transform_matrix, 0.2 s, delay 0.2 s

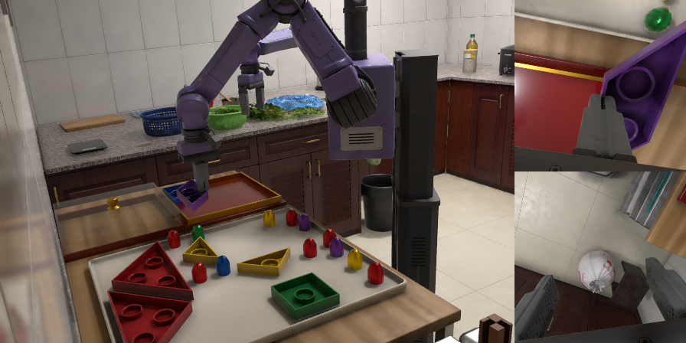R 400 -245 200, 0 0 -100, 36 93 0, 94. L 449 283 105, 0 0 -100, 82 58 0, 2. Base. Camera 94 1388 502, 18 -93 -31, -98 -16 -8
right matrix: -0.932 0.364 0.001 0.400 0.364 0.932 0.001 -0.245 -0.001 0.001 -1.000 0.200; gripper: 0.094
left matrix: -0.576 0.817 -0.003 0.449 0.817 0.576 0.004 0.283 0.005 0.000 -1.000 0.105; gripper: 0.002
base: 0.000 0.000 0.000

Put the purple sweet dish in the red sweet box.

right matrix: -0.932 0.364 0.001 0.400 0.364 0.932 0.002 -0.245 0.000 0.002 -1.000 0.200
left matrix: -0.575 0.818 0.002 0.487 0.818 0.575 -0.004 0.200 -0.004 0.000 -1.000 0.080; gripper: 0.000
